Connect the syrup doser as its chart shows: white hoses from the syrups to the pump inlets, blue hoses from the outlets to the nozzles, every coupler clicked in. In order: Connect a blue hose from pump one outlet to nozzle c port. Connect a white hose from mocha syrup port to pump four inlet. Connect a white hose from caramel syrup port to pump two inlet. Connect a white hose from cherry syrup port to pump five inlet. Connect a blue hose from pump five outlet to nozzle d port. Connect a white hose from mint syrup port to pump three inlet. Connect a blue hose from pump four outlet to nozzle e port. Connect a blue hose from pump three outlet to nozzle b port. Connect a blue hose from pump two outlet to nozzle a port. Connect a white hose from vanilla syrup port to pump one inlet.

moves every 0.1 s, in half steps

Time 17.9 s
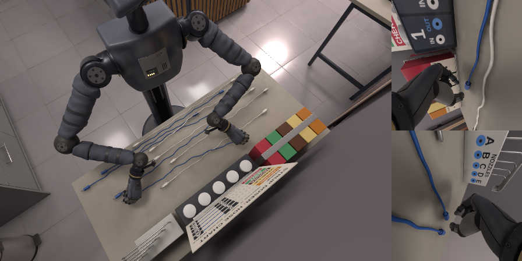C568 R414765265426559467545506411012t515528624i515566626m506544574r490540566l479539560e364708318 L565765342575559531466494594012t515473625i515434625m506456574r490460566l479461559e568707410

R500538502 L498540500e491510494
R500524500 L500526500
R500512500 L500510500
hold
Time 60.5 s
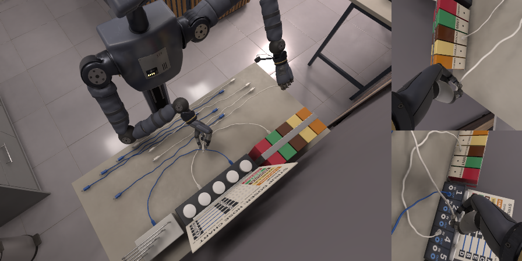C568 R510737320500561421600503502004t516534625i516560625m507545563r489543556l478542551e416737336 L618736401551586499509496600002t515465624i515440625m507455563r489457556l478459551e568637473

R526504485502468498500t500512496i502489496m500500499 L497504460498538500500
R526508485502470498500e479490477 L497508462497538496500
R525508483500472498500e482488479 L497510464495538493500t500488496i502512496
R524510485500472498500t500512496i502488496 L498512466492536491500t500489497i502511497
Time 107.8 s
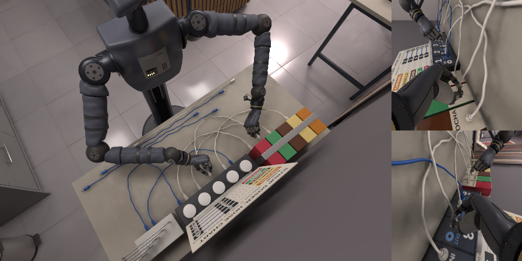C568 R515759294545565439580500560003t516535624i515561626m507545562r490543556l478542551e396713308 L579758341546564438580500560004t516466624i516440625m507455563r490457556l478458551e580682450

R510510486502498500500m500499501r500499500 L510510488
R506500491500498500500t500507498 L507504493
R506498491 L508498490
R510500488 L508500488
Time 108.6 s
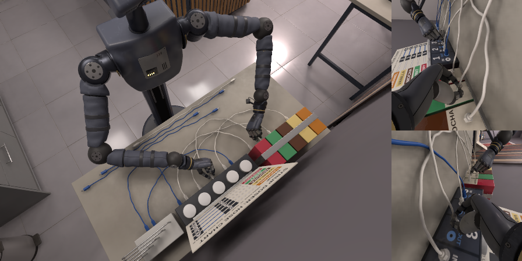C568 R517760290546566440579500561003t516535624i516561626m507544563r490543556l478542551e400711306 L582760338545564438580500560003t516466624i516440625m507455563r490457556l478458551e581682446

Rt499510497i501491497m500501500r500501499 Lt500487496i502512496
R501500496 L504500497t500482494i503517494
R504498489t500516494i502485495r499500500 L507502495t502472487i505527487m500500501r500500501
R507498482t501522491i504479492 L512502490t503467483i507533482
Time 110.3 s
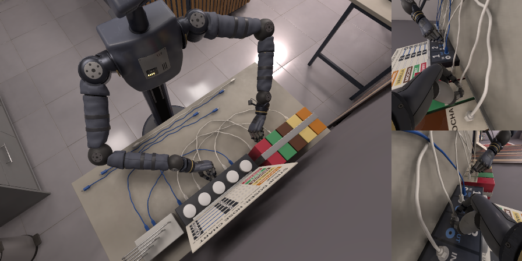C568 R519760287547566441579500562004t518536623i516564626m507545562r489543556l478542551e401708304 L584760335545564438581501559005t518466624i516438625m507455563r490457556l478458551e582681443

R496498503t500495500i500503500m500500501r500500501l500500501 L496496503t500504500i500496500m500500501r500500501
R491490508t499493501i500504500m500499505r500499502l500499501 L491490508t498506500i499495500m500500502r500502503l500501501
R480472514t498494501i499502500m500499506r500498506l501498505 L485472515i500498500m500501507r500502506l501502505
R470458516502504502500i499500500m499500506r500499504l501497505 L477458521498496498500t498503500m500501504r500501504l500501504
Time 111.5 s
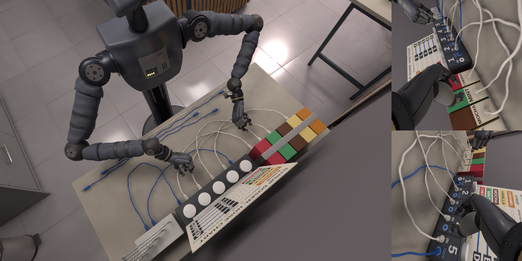C568 R486743291521574436595501532013t515527624i515567626m506544574r490540566l479539560e377707309 L564743349574543448558499581012t516473624i515434625m507456574r490460565l479461560e574690461

R395484481507532505500 L432488529488468480500
R398488468507534505500 L432492529492468481500
R404492453507534505500 L428496530497468482500
R406496444505534503500 L426498530497466486500
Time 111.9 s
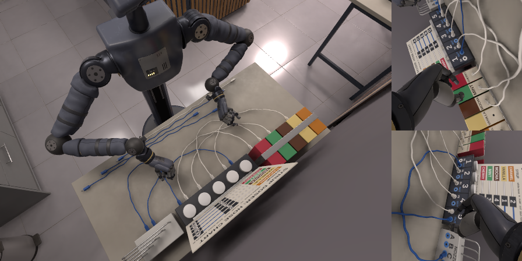C568 R464741283503578437600503508013t515527624i515567626m506544574r490540566l479539560e361700314 L550741356589531465537498593012t516473624i515434625m507456574r490460566l479461560e566708458

R406498442502534502500 L426502528500466488500
R405500447500534502500 L426504528500466492500
R401502451498534502500 L428506528501468496500
R401504458498532502500 L429506525504468497500e409576462
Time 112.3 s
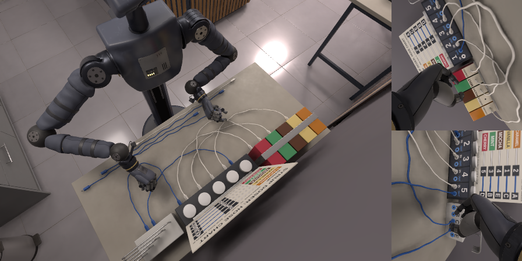C568 R442741272486578439598504483013t515527624i515567626m506544574r490540566l479539560e349690319 L535741363596527488513497599012t516473624i515434625m507456574r490460566l479461560e548729452

R398506464496532503500 L433508523504468499500e406566463
R397510470494532503500 L435508522501468504500e388558480
R394512477493532503500 L437510522501468508500e370550502
R393512483493530505500 L441512521500470510500e364536511
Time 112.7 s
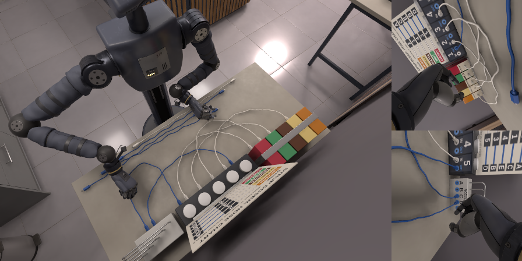C568 R418743266470575441592505460013t515527624i515567626m506544574r490540566l479539560e340678325 L522743369594531512489496599012t516473624i515434625m507456574r490460566l479461560e524742448

R392514490491530506500 L443512521498470511500e366522515
R394518497491530506500 L447514520498470513500e379510508
R393518506491528506500 L453516519499472514500e400502500
R395520514491528508500 L456516516495472515500e409496501
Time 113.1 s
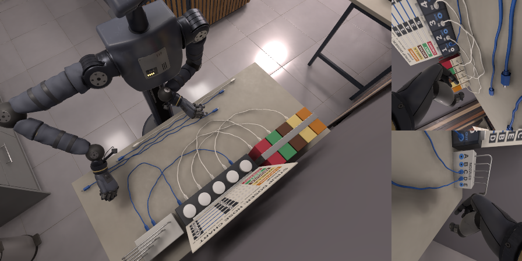C568 R394747266455570444581505441013t515527624i515567626m506544574r490540566l479539560e335665330 L510747374586540531468495595012t516473624i515434625m507456574r490459566l479461560e498745450

R396522521491528508500 L460518516493472516500e417492501
R398522529491526508500 L462520515493474516500e434490496
R399524539492524510500 L468520512493476516500e459494489
R410526541492524510500 L473520509493476516500e484500481
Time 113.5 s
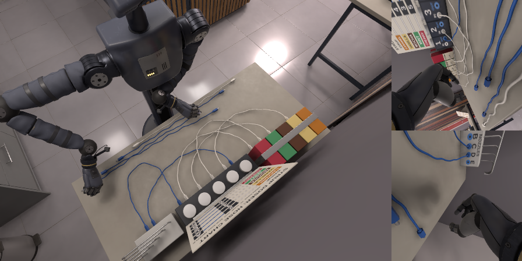C568 R372751274441563450568505427013t515527624i515567626m506544574r490540566l479539560e334657331 L502751378573552544451495587012t516473624i515434625m507456574r490460566l479461560e484743450

R423526537494524509500 L481522508490478514500e501506475
R442526529495518507500 L487524507492482512500e507506482
R464528517497510505500 L491526506495488507500e503502493
R481522508498506502500 L493522503e500498500
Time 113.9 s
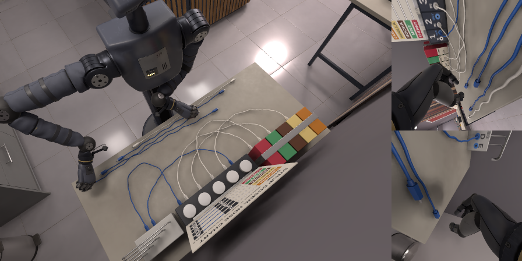C568 R361757279434559454559505420013t515527624i515567626m506544574r490540566l479539560e334658331 L499757379564559550441496581012t516473624i515434625m507456574r490460566l479461560e485744446

R492512501
L500502500500500502500
hold
hold
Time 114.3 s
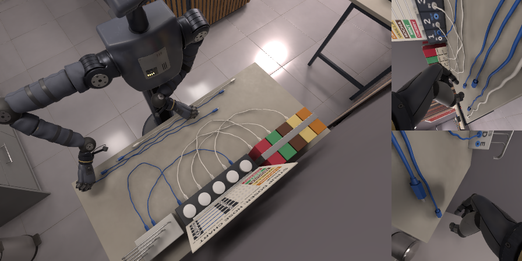C568 R360758279433559455559505419013t515527624i515567626m506544574r490540566l479539560e334660331 L498758379564559550441495581012t516473624i515434625m507456574r490460566l479461560e485744447

L500500500
R500502500 L500502500
R502518502 L500520502
R503540504500502502500 L500542502502500500500
R503550504 L500552502e494496511
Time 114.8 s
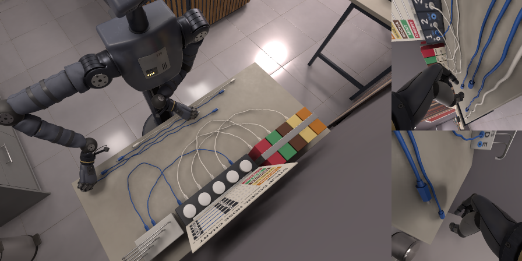C568 R360762279432559455558505419013t515527624i515567626m506544574r490540566l479539560e334664331 L498762380564559550441495581012t516473624i515434625m507456574r490460566l479461560e485744447

R503552504 L500552502e492496512
R500540502 L498540502
R500526502 L500526502
R500512502 L502514500
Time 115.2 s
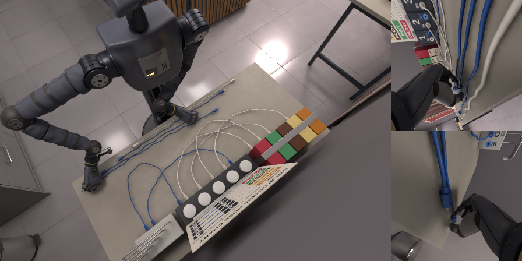C568 R361771280432558456558506419013t515527624i515566626m506544574r490540566l479539560e335673331 L498771380564558550441495581012t516473624i515434625m507456574r490460566l479461560e484743449

hold
hold
R502504500 Lt499500501
Rt500502500i501495499 L500506502t499498501i500502501
Rt500504500i501494500 Lt499496500i500503500
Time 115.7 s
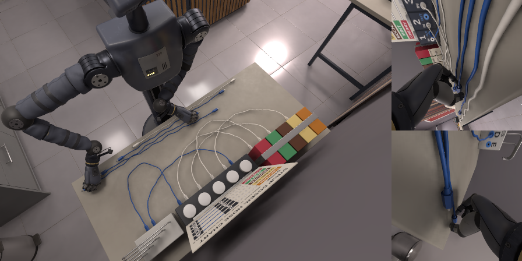C568 R361771280432558455558505419012t515528624i515566626m506544574r490540566l479539560e335673331 L498771380564558550441496581011t515472625i515435626m507456574r490460566l479461560e484743449

R500502500 L500504502t500494500i501505500
Rt500504500i501494500 Lt500494500i501506500
Rt500503500i501494499 Li501506500
Rt500503500 Lt500496499i501506499
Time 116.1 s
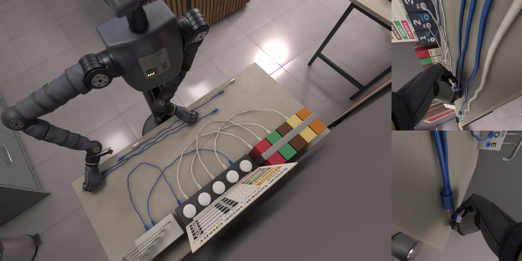C568 R361771280432558455558505419006t515533624i515563626m506544574r490540566l479539560e335673331 L498770379564558550441496581005t515466625i515436627m507456574r490460566l479461560e484743449

Ri501493498 Lt501490497i502513496m500500497r500500498l500500498
Rt500508497i502486496m500500498r500500498l500500498 Lt501486495i503518494r500500497
Rt501515494i503480493m500500497r500500497 Lt501488496i503516495m500500497r500500497l501500497
R498496502t502517494i504480493m500500497r500500497l501500497 L501498504t501488496i503517495m500500497r500500497
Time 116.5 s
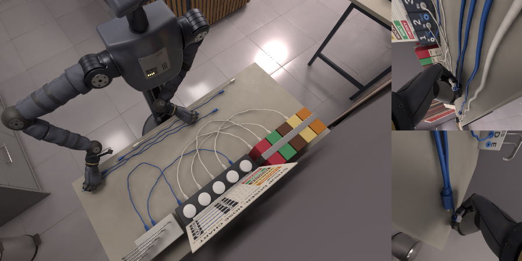C568 R361771280432558455558505419003t516534624i516560625m506544572r490540564l479539558e335673331 L498770379564558550441496581002t515464624i515437626m507456571r490460563l479461557e484743449

R500488502i503482493m500500497r500500497 L499490504i503517494m500500497r500500497l501499497
R500478500t501514496i503485495m500500497r500500497l501501498 L500480502t501490497i502514496m500500497r500500497
R500470500t500509497i501491497m500500497r500500497l500500498 L500472500t500494498i501508498m500500497r500500497l500500498
R500466500t499507498i501493498m500500497r500500497l500500498 L500466500t499495498i501505498m500500497r500499498l500500498
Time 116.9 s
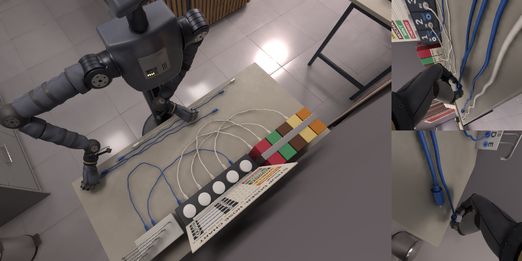C568 R360766280432558456558506419004t516533624i517559625m506544568r490540560l479540555e335669331 L498766380564559550441495581003t516466624i515439626m507456567r490460559l479460554e484743449

R502462500m500500497l500500498 L500464500500498500500i501505498l500499499e508504486
R500474500m500500497r500501497l500501498 L500474500e514506487
Rm500500497l500501498 Lt500491498i501507498
R500500500 Li501508498m500500499r500499499l500499499
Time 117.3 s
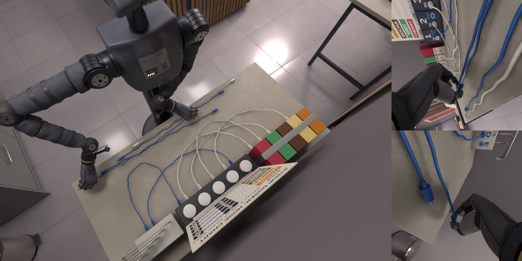C568 R361762280432559456558506419004t516533624i516559625m507544564r490541557l478541552e334664331 L498762380563559550441495580003t516466624i516439625m507456566r490459558l479459553e485744447

Lt500491498i501509498m500499498
Rt500508498m500501499r500501499l500501499 Lr499499498
Ll500500499
hold
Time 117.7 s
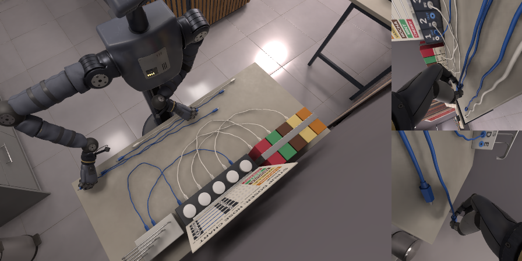C568 R361762280432559456558506419004t516533624i516559625m507545563r490541556l478542551e334664331 L498762380563559551441495580003t516466625i515439626m507455564r490458557l478459552e485744447

Ri501493498r499502499 Lt500493498i501507498
Lt500494498i501506498m500501501r500500501l501500501
Li501505498m500501502r500500502l501501502
Li501505499m500501502r500500502
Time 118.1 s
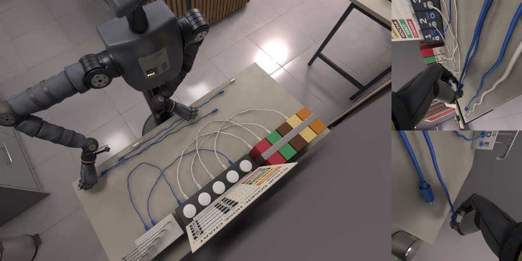C568 R361762280432559456558506419004t516533624i516559626m507545563r490543556l478542551e334664331 L498762380563559551441495580003t516466624i516439626m507456565r490458558l479459553e485744447

Li501506498r500500502
R500492500 L500494500500502500500t499492498i501509498r501500500
R502480500 L500480498502504498500m500499499r500500499l500499499
R504472497500498500500 L499474496503508495500
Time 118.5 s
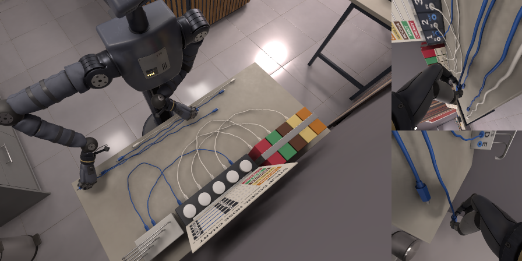C568 R361759280432559456558506419004t516533624i516559626m507545563r490543556l478542551e334662331 L498759380565557550442495582003t515466624i515439626m507456565r490458558l478459553e485744447

R504476497502496498500 L497478496506516491500t500492498i501507498e497498507
R506480497502494498500 L497482496509522484500t500494498i501506498e505498513
R509476492503490495500 L495480495508528480500t500495498i501505498
R516472487503486495500 L494478489508530480500m500501501r500500501l501501501
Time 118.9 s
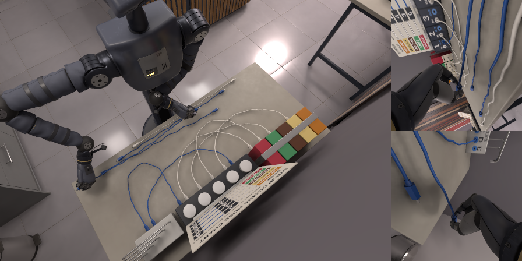C568 R362754278437561453563506423004t516533624i516559626m507545563r490543556l478542551e335656331 L498754378579546540457496590004t516466624i516439625m507455565r490458558l478459553e486744449

R523470479505484495500t500509497e496464513 L495476483509530482500t500493498i501506498m500501502
R528470474505482493500t500508498e498466513 L494474479507530482500t500491498i501508498m500500501
R529468472505480493500e500462510 L493472473505532481500i501509498m500499499r500500499l500499499
R529468478507476493500 L492474467503532483500m500499498r500499498
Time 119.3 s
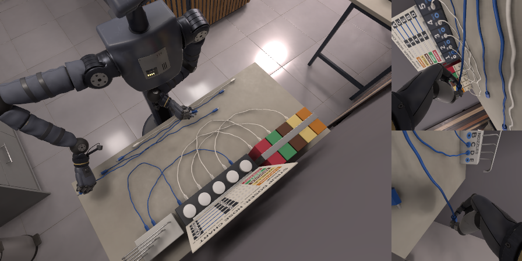C568 R369747273447566447574505433004t516533624i516560626m507545563r490543556l478542551e335649334 L496748372592533522478496598003t516465624i515439626m507455565r490458558l479459553e492745448

R527468483507474493500t500509497 L493474461501532486500m500500498l500499498
R527470491509472492500t500508498i501493498 L491474453500534488500
R526470495509470492500t500507498 L491474443500534488500t499493498i501507498
R528472495509468494500t500509497i501491497 L490476437499536492500t499495498i501506498m499500501r500500501l500501501
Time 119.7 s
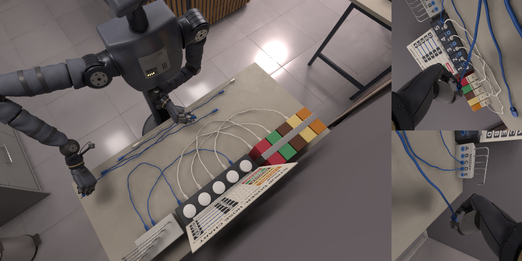C568 R375741271462571441587505450004t516533624i516560626m507545563r490543556l478542551e335639337 L495742360597524498503496600003t515466624i515439626m507456564r490457557l478458551e497746445

R536478485509466494500t500507498i501493498 L489478431497536496500t500494498r500501501
R544480475507464495500t500509497i501492497 L490480425498534500500t500492498
R551484470506464497500t501511497i502490497 L491484420500534502500t500489497i501509498e532504455
R555488467504464497500t501513496i502488496 L491488418501534506500t501486495i502513496m500500499r500499499e532502451
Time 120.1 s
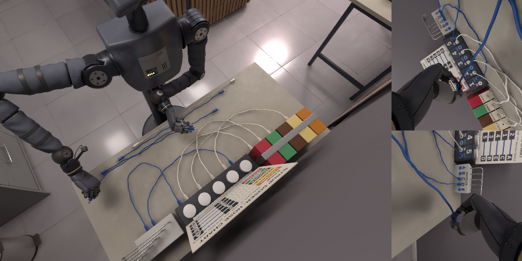C568 R386737265481575437597504475004t517534624i516560626m507545563r490543556l478542551e335639339 L492738342593523473528497596003t515465624i515439626m506456565r490458558l478459552e503747436

R557492465502464498500t501515495i502486495 L491490418502532510500t501486495i503515495l501499499e528500452
R557494465500464498500t500516494i502484494 L491492418502530512500t500487496i502514495m500500498r500499498e525498451
R557498465497464496500t501517494i503483494 L492496416503530514500t501489497i502512496l500499499
R556502463497464496500 L494500414505530515500
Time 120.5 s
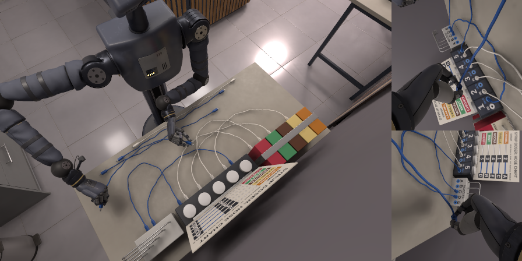C568 R398737257499575434600502502003t517535624i516559625m507545563r490543556l478542551e332651337 L489737324583532454549498587002t516465624i516440626m506455563r490457556l478458551e508746425

R558504463495464497500 L494504414507528515500
R558510463493464497500 L496508415509528515500i501510497m500499500
R558514463491464498500 L499510417509526517500t500489497
R554516463489466496500t500511496i501489496 L499514419511526516500t500490497i501509497
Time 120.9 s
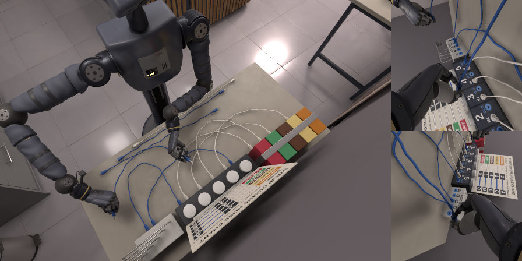C568 R411739249519571432596502529003t517534624i517559626m507545563r490543556l478542551e336666329 L488739305569543442565499576003t516465625i515440626m506455563r490457556l478458551e513744413

R552520464489466494500t499506498i500494498 L499520419513526516500t500491497
R550526462488466492500 L504524422513524516500i501508497
R548532463488466492500i501493498 L506530424513524516500i501508498
R544538463489470494500 L508536431513522514500t500489496i502510497
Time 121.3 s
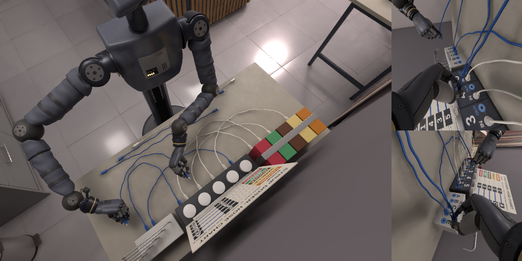C568 R423745241540564434585500552004t516534624i516560626m507545563r490543556l478542551e344679320 L487745288553555435578499563003t516465624i515439626m506455563r490457556l478458551e520738400

R538542466491478496500 L511540441510516510500t500486495i502514495
R531542472495486497500 L512540455507510507500
R521536482498494498500 L511538472t500486495i502515495
R512524490 L507528484500502502500t500484495i503516495
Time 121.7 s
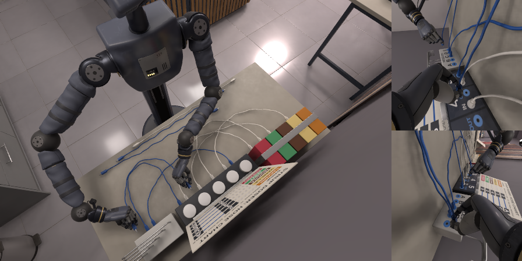C568 R429753235547561436580500560004t516534624i516560626m507545563r490543556l478542551e355690314 L489753279547560435582499558002t516465624i515440625m506455563r490457556l478458551e524733393

R503512495 Lt500486495i502514495
Lt499491497i501509497m500500499
L500500502t499494498i501507498m500501500
Li501506498m500501501r500500501
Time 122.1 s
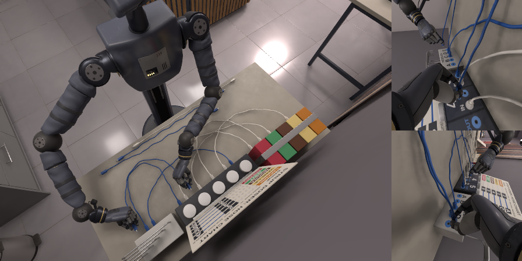C568 R429754235547561436581500559004t516534624i516560626m507545563r490543556l478542551e356691313 L489754278546560434582500557003t515465624i515439625m506455563r490457556l478458551e524733393

Lt500493498m500501502l501501501
Lt500492498i501507498
R500502500 L502502500i501508498
R503514495504496501500 L505514495505498503500t500491498m500499500
R508526490507494505500 L508526490507498505500m500499499
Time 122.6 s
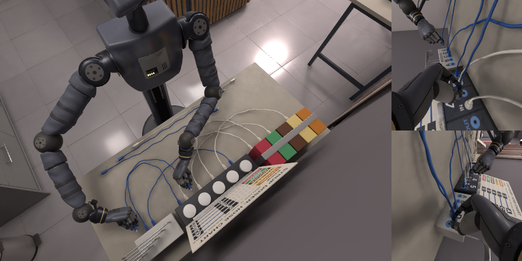C568 R429755235547561437580500560004t516534624i516560626m507545563r490543556l478542551e357692312 L490755278546561435582500558002t515465624i515439626m506456564r490457557l479459552e524733392

R512528486505494505500 L512526486507498505500t500492498r500500499l500499499
R513520483 L511520484t500493498i501508498
R510510488 L510508486t500494498i501507498m500500501r499500500l500500501
R508502490500500500500 L508502490t500495498i501506498m500501502r500501501
